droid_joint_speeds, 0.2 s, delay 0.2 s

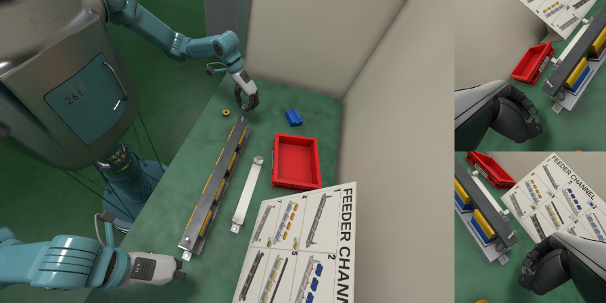R joints 23 34 -7 111 37 -82 5, 504 -297 77, 0 1 -100, 97 25 0, 15, tips 16 32 124, 22 62 125, 4 63 125. L joints 24 36 -11 111 38 -80 9, 505 287 77, 0 -1 -100, -97 25 0, 16, tips 15 -32 124, 22 -62 125, 4 -64 125. Torso joints 312. Base. Camera 637 -288 634, -17 53 -83, 94 35 3

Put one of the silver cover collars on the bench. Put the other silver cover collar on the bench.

[-0.16, -0.21, -0.06, -0.11, -0.55, 0.19, 0.38, 0.99, 0.000, 0.000, 0.000, 0.000, 0.000, 0.000, 0.000, 0.000, 0.000, -0.18, -0.21, -0.05, -0.09, -0.56, 0.13, 0.41, 0.99, 0.003, -0.010, -0.005, -0.003, 0.006, -0.004, 0.000, 0.000, 0.000, 0.000, 0.000, 0.000, 0.00]
